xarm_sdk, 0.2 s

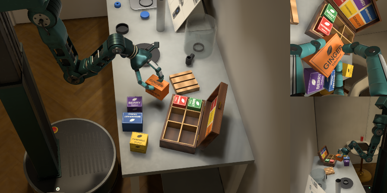R 474 -149 979, 53 -60 -60, -45 -80 40, 46, tips 0 -39 152, 15 9 148, -32 19 152. Base. Camera 234 -1182 2253, 11 60 -79, 98 -19 -1
arm.set_servo_cartesian([473.6, -149.2, 978.9, 146.1, -43.5, -4.4])
arm.set_gripper_position(265)
arm.move_thumb(0.0, -39.3, 151.9)
arm.move_index(15.0, 8.7, 147.7)
arm.move_middle(-32.4, 18.7, 151.8)
base.move(0.0, 0.0, 0.0)

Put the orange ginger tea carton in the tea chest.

arm.set_servo_cartesian([478.4, -200.4, 983.1, 146.9, -43.8, -22.7])
arm.set_gripper_position(180)
arm.move_thumb(0.0, -27.2, 148.8)
arm.move_index(14.8, 8.1, 147.0)
arm.move_middle(-18.6, 10.8, 147.8)
base.move(-0.2, 0.0, 0.0)
